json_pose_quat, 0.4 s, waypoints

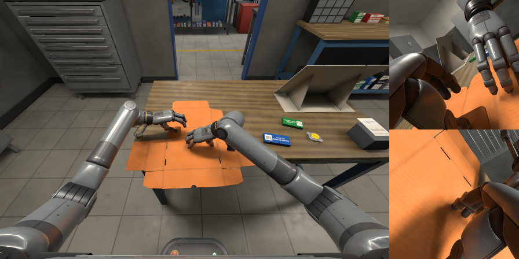R 534 -28 818, 26 3 -97, 0 100 3, 93, tips 16 -8 123, 29 101 125, 6 101 125, -17 101 121. L 613 76 856, 13 -59 -80, -17 78 -60, 39, tips 17 -20 123, 26 -75 125, 6 -75 124, -13 -40 66. Base. Head 0 49. Camera 125 0 1391, 66 0 -75, 0 -100 0
{"right": {"position": [0.534, -0.028, 0.818], "rotation": [0.130, 0.000, 0.991, 0.017], "gripper": 0.093, "thumb": [0.016, -0.008, 0.123], "index": [0.029, 0.101, 0.125], "middle": [0.006, 0.101, 0.125], "ring": [-0.017, 0.101, 0.121]}, "left": {"position": [0.613, 0.076, 0.856], "rotation": [0.034, -0.103, 0.943, -0.314], "gripper": 0.039, "thumb": [0.017, -0.020, 0.123], "index": [0.026, -0.075, 0.125], "middle": [0.006, -0.075, 0.124], "ring": [-0.013, -0.040, 0.066]}, "base": [0.000, 0.000, 0.000], "head": [0.001, 0.850]}

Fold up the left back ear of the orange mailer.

{"right": {"position": [0.534, -0.029, 0.803], "rotation": [0.124, -0.001, 0.992, 0.014], "gripper": 0.078, "thumb": [0.021, -0.004, 0.125], "index": [0.028, 0.100, 0.125]}, "left": {"position": [0.615, 0.073, 0.846], "rotation": [0.032, -0.103, 0.945, -0.309], "thumb": [0.018, -0.020, 0.123]}}
